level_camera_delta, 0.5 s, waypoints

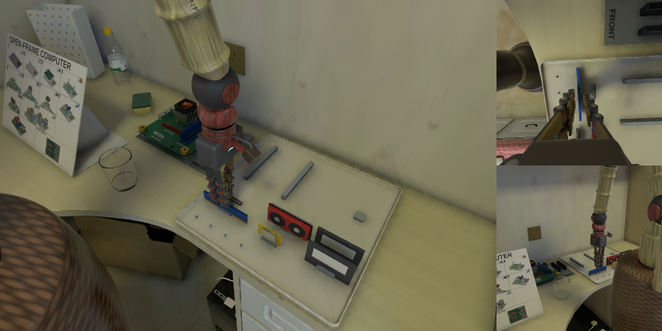R -58 531 473, -1 100 -1, 59 1 81, 18. Base. Camera 1379, 0 68 73, 100 0 0

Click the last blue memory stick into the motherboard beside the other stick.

R500514500 B500500500
